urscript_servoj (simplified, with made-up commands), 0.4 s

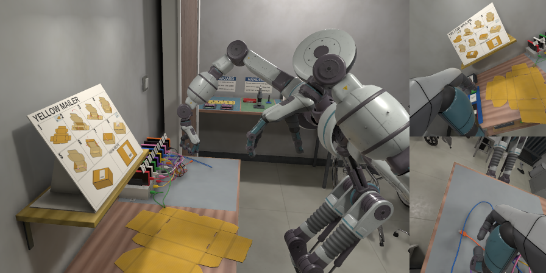R joints -22 141 5 93 -31 47 34, 680 -482 79, 38 -19 -91, -72 55 -42, 6, tips 24 39 134, 26 77 136, 9 54 92. L joints 27 82 49 130 92 -102 35, 458 449 479, 0 0 -100, -100 0 0, 119, tips 21 14 152, 30 -130 154, 6 -130 154. Torso joints 421. Base. Camera 746 1272 825, -9 -93 -35, -100 9 2
right: servoj([-0.3868, 2.4575, 0.0943, 1.6299, -0.5408, 0.8282, 0.5913])
right: rq_move(242)
right: set_thumb([0.024, 0.039, 0.134])
right: set_index([0.026, 0.077, 0.136])
right: set_middle([0.009, 0.054, 0.092])
left: servoj([0.4724, 1.4340, 0.8548, 2.2763, 1.6019, -1.7771, 0.6165])
left: rq_move(0)
left: set_thumb([0.021, 0.014, 0.152])
left: set_index([0.030, -0.130, 0.154])
left: set_middle([0.006, -0.130, 0.154])
set_torso([0.421])
set_base([0.000, 0.000, 0.0000])

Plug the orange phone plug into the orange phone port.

right: servoj([-0.5476, 2.3763, 0.2824, 1.4525, -0.4883, 1.0709, 0.7556])
right: set_thumb([0.024, 0.038, 0.134])
right: set_index([0.026, 0.078, 0.135])
left: servoj([0.4734, 1.4354, 0.8555, 2.2747, 1.6030, -1.7778, 0.6160])
